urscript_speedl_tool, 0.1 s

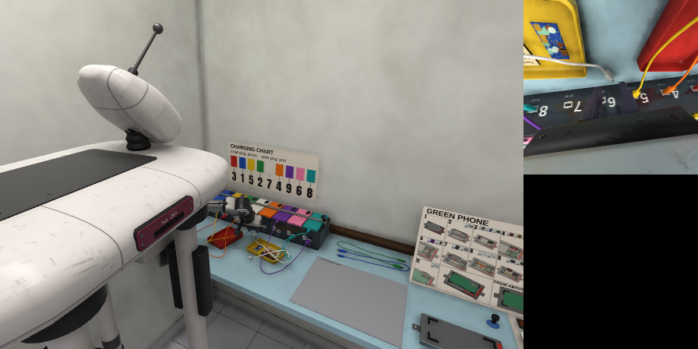R -28 700 1169, 20 82 54, -94 0 34, 31. Base. Camera 752, 1 34 94, 100 -2 0

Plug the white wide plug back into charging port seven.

speedl(in_tool([-0.006, -0.020, 0.022, -0.13, 0.00, -0.18]), a=5)
rq_move(183)
set_base([0.000, 0.000, 0.00])
